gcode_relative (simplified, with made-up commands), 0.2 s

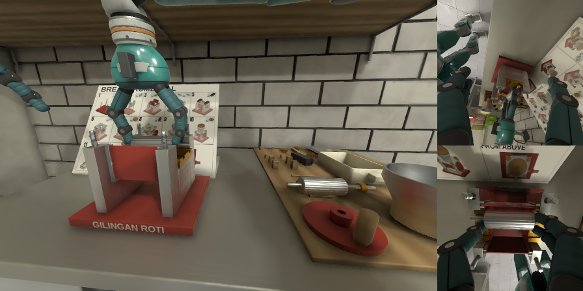R 502 -8 134, 13 -6 -99, -33 -94 1, 78, tips 0 -49 146, 12 47 147, -12 45 147. L 516 204 195, -6 -42 -91, 99 -13 0, 126, tips 0 75 146, 12 -74 147, -12 -74 147. Base. Head -20 14. Camera 196 -32 186, 91 -33 -24, -34 -94 0

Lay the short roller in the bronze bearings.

T1 G91 G1 X0.4 Y0.0 Z-5.7 A0.0 B0.0 C0.0 S62.8
T2 G91 G1 X0.0 Y0.0 Z0.0 A0.0 B0.0 C0.0 S125.8
